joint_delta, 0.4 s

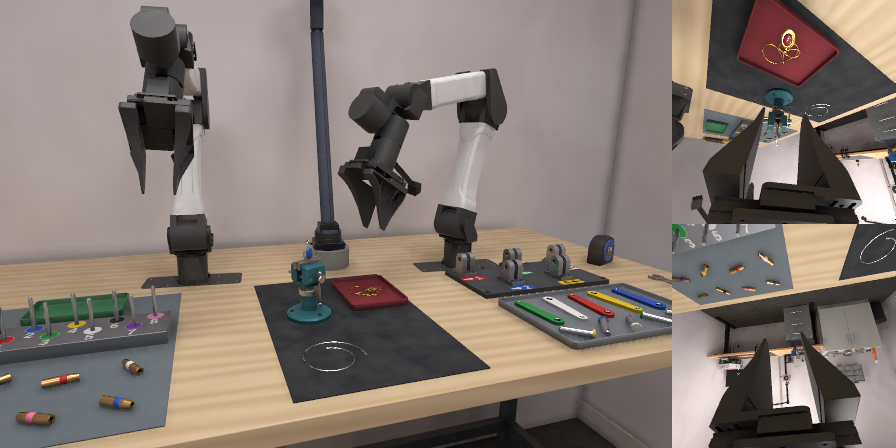R joints 2 -24 103 60 91 -4, 330 -299 1056, 65 0 -76, -8 99 -7, 39. L joints 63 -17 117 49 94 -2, 200 58 962, 29 -42 -86, 88 47 7, 44. Camera 984 -165 1132, -96 18 -21, 18 98 0

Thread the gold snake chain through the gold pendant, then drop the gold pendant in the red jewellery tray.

L503492482518501501500
